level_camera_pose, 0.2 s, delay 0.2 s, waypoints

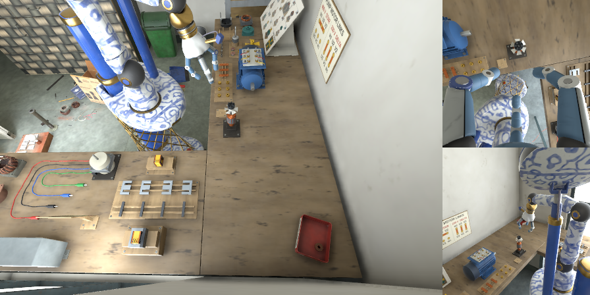R -76 513 617, 29 95 -10, -65 12 -75, 64, tips 0 -40 146, 35 20 146, -35 20 146. Base. Camera 812, -5 86 51, 100 5 0
R481628404529595490435512425064t500500500i500500500m500500500 B500500500

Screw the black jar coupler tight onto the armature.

R481628405528596491435512425065t500499500m500500501
